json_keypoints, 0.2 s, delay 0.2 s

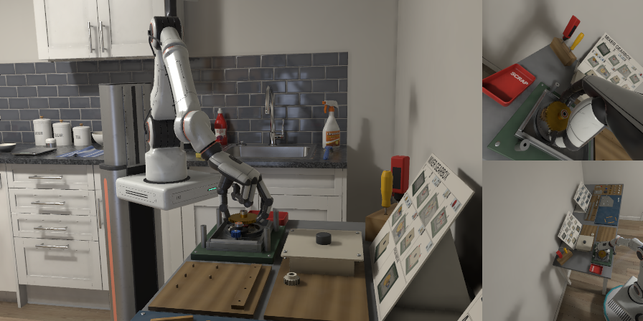R 541 -113 77, 0 0 -100, 86 51 0, 73, tips 21 19 177, 34 114 178, 9 114 178, -14 58 80, -31 59 73. Base. Camera 1460 -1108 471, -67 72 -17, 74 68 -2
{"arm": {"points": [540.8, -112.7, 196.6, 500.9, -136.8, 76.6, 581.3, -89.1, 76.7], "thumb": [21.2, 19.0, 176.7], "index": [33.6, 113.6, 178.0], "middle": [9.0, 113.9, 178.0], "ring": [-14.3, 58.4, 80.4], "little": [-30.9, 58.9, 72.6]}, "base": [0.0, 0.0, 0.000]}

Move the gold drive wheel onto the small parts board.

{"arm": {"points": [556.4, -132.5, 242.9, 522.3, -152.0, 122.8, 591.3, -113.5, 123.0], "thumb": [23.7, 55.5, 169.4], "index": [31.8, 95.5, 175.8], "middle": [9.0, 96.9, 174.4], "ring": [-14.8, 60.3, 79.2], "little": [-30.4, 58.9, 72.1]}, "base": [0.1, 0.2, 0.000]}
